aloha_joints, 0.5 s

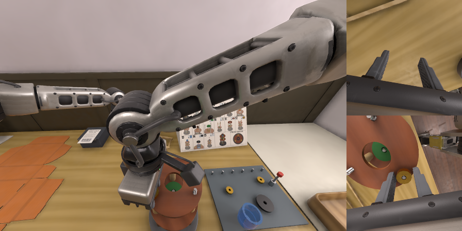R joints 124 -6 -102 109 -61 66 13, 243 93 254, 0 0 -100, -100 -4 0, 34. L joints 105 54 -119 90 -81 73 3, 480 320 162, 1 0 -100, -50 -87 0, 58. Torso joints 456. Base. Camera 127 19 550, 82 18 -54, 21 -98 0
[1.831, 0.945, -2.075, 1.573, -1.413, 1.276, 0.044, 0.52, 2.161, -0.111, -1.785, 1.902, -1.066, 1.153, 0.227, 0.31, 0.456, 0.000, 0.000, 0.000]

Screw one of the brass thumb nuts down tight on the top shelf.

[1.831, 0.945, -2.075, 1.573, -1.413, 1.276, 0.044, 0.52, 2.007, -0.083, -1.684, 1.909, -1.208, 1.293, -0.758, 0.31, 0.456, 0.000, 0.000, 0.000]
